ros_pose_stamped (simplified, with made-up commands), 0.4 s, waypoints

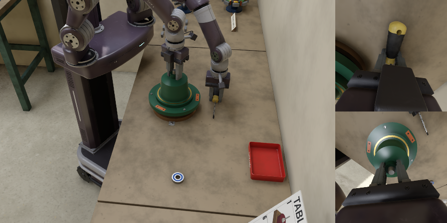R 409 -44 168, -1 0 -100, 100 -6 -1, 30. L 526 93 13, 0 0 -100, 90 44 0, 29. Base. Camera 1015 -925 944, -44 60 -67, 81 58 -1
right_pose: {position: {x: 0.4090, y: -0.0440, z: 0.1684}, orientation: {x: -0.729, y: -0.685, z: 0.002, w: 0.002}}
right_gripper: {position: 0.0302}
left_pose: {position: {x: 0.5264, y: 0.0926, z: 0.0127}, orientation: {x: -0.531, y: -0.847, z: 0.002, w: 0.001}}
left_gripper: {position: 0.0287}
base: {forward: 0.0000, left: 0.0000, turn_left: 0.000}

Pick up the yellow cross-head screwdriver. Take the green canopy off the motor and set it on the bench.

right_pose: {position: {x: 0.4091, y: -0.0437, z: 0.1705}, orientation: {x: -0.727, y: -0.686, z: 0.003, w: 0.001}}
right_gripper: {position: 0.0004}
left_pose: {position: {x: 0.5268, y: 0.0931, z: 0.0146}, orientation: {x: -0.535, y: -0.845, z: 0.002, w: 0.001}}
left_gripper: {position: 0.0189}
base: {forward: 0.0000, left: -0.0004, turn_left: 0.000}
